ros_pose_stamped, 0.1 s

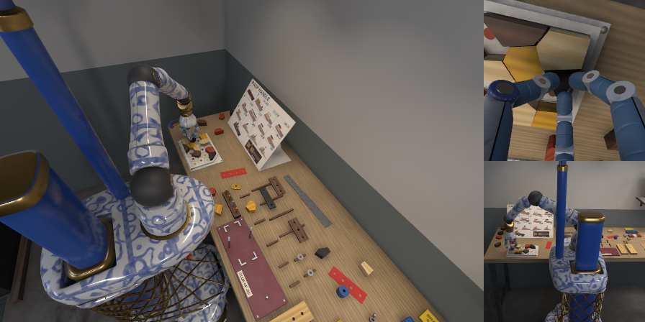R 275 509 45, 0 0 -100, 30 95 0, 13, tips 0 -15 146, 12 7 147, -13 8 146. Base. Camera 109 -413 842, 32 60 -74, 90 -43 4
pose: {position: {x: 0.2746, y: 0.5090, z: 0.0454}, orientation: {x: 0.153, y: 0.988, z: 0.002, w: 0.001}}
gripper: {position: 0.0135}
thumb: {thumb_x: 0.0000, thumb_y: -0.0146, thumb_z: 0.1461}
index: {index_x: 0.0124, index_y: 0.0071, index_z: 0.1465}
middle: {middle_x: -0.0131, middle_y: 0.0079, middle_z: 0.1461}
base: {forward: 0.0000, left: 0.0000, turn_left: 0.000}

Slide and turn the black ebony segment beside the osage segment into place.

pose: {position: {x: 0.2756, y: 0.5090, z: 0.0406}, orientation: {x: 0.153, y: 0.988, z: 0.002, w: 0.001}}
gripper: {position: 0.0113}
thumb: {thumb_x: 0.0000, thumb_y: -0.0138, thumb_z: 0.1465}
index: {index_x: 0.0119, index_y: 0.0074, index_z: 0.1469}
middle: {middle_x: -0.0124, middle_y: 0.0070, middle_z: 0.1465}
base: {forward: 0.0002, left: -0.0001, turn_left: 0.000}
